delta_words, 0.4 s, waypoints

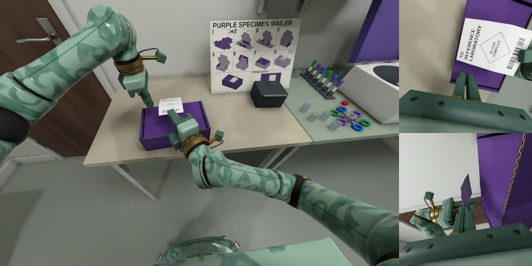R -84 286 295, -53 0 85, 1 100 0, 0. L -173 303 364, 9 100 2, 21 0 -98, 6. Base. Head -7 52. Camera 421, 0 79 61, 100 0 0

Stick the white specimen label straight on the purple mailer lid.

R right 4 down 19 near 6 tipnear 4 close 1 L right 12 down 2 away 4 tipaway 0 open 2 B500500500
